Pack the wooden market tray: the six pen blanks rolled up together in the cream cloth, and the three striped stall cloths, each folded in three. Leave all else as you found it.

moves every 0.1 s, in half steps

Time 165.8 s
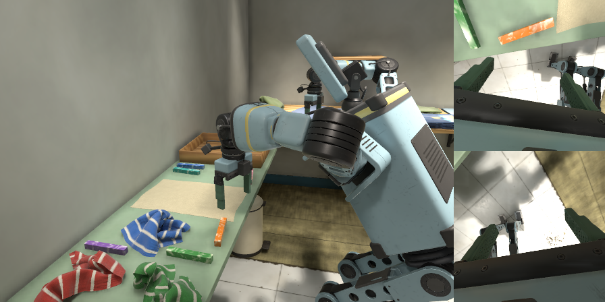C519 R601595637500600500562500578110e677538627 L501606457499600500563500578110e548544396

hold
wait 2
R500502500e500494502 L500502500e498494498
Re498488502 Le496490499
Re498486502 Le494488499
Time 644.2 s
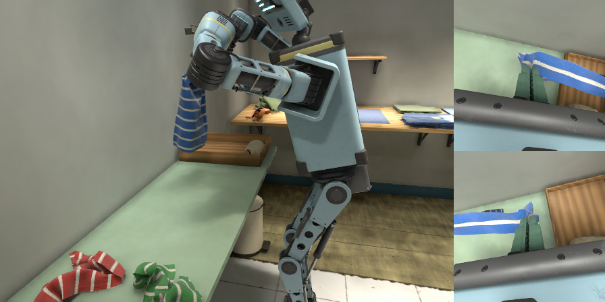C519 R477532589446582516528500596003e530484653 L464531547446582516528500596002e487515468

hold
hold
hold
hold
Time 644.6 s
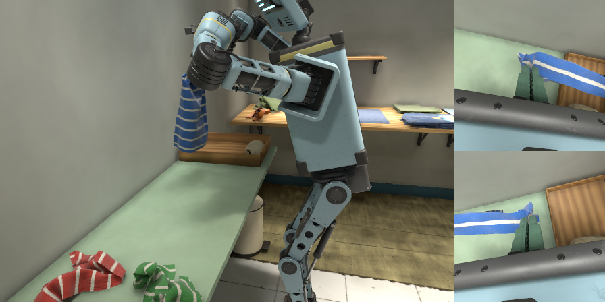C519 R477532589446582516528500596003e530484653 L464531547446582516528500596002e487515468

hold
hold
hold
R493502497495502497500 L493502497501498494500
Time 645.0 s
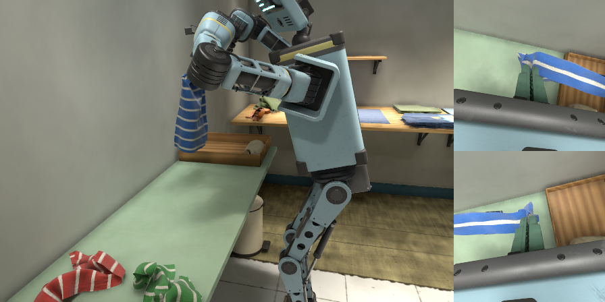C519 R477532588446583515528500596003e530484653 L464531547446583516528500596002e487515468

R485506495492506491500 L484506493501494487500
R476508493487508486500 L474508491504492481500
R472510492484508481500 L469510490505490476500
R469510490482508481500 L469510490505490476500
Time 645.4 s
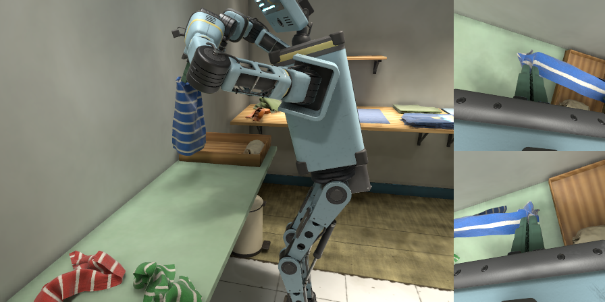C519 R472534587457590509534507594003e527488652 L458532545459590516521493597002e486517468

R469508490482510481500 L470508492505490476500
R469508490482510481500 L469508490505490474500
R469508490482510481500 L469510490505490474500
R469508490482510481500 L469510490505490474500
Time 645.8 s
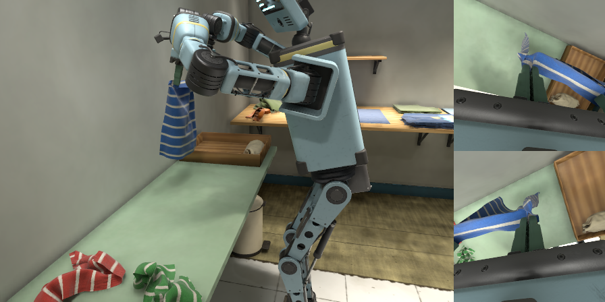C519 R465536585470595499543514589003e522494650 L452534543476596517512486598002e485519469

R469508490484510481500 L469508490505490476500e496496509
R469510488484512483500 L469510490503488477500e499486506
R468512486484514483500 L471512488504486479500e498492509
R470516486486516484500 L470514486504484479500
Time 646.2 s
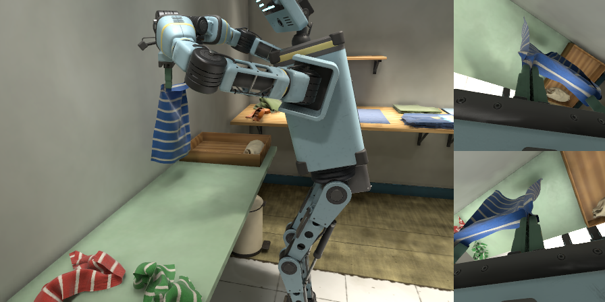C519 R458538582483598489554518582003e518500645 L445537541492598518500481598002e484518471

R468518486486518484500 L468518484502482481500
R466522487486518484500 L466522485502480481500
R469518488489518486500 L468518486502480481500
R478512490492514490500 L477514489501486485500
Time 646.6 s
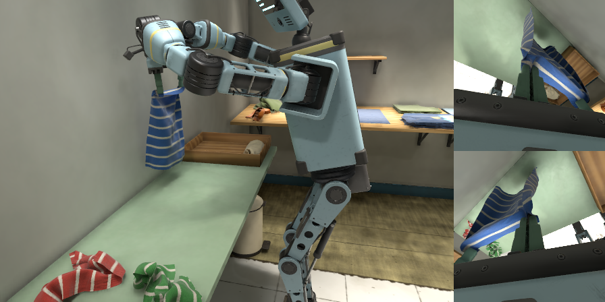C519 R451543579492598482566519573003e514505637 L438541538504598520483481597002e482520474

R484510493494510491500 L484510491500490490500
R493504495497506497500
L498500498
R500500502
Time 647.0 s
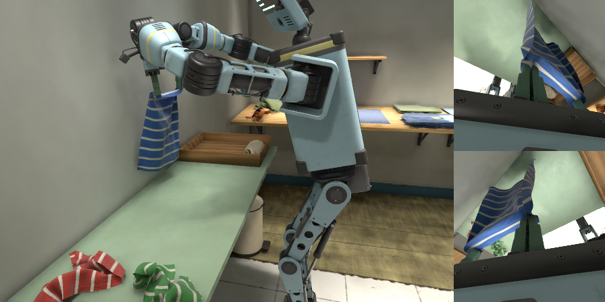C519 R450543578494598480569519570003e513507634 L436542537506598520479481596002e482520476

R500500502500500500500
hold
hold
hold
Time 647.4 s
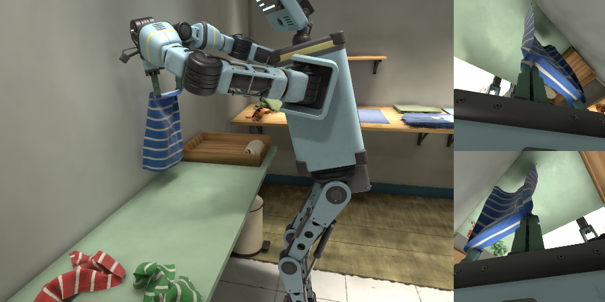C519 R450544578494598479569519570003e513507634 L436542537506598520480481596002e482520476

hold
hold
hold
hold
